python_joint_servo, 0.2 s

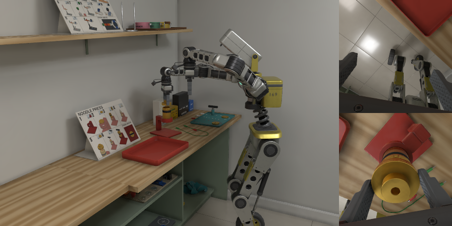R joints 96 24 -92 58 -86 94 -163, 577 -181 227, 0 0 -100, 29 -96 0, 66. L joints 136 44 -115 93 -58 98 -136, 428 232 385, 0 0 -100, 0 -100 0, 110. Torso joints 432. Base. Camera 455 2168 757, 4 -97 -25, -100 -4 -1
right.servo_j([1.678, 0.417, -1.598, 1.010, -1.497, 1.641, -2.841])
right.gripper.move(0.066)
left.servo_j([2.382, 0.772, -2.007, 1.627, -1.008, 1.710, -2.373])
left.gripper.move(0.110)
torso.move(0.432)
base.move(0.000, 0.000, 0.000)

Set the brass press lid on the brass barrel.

right.servo_j([1.666, 0.419, -1.601, 1.012, -1.502, 1.628, -2.841])
right.gripper.move(0.055)
left.servo_j([2.383, 0.773, -2.007, 1.629, -1.008, 1.710, -2.372])
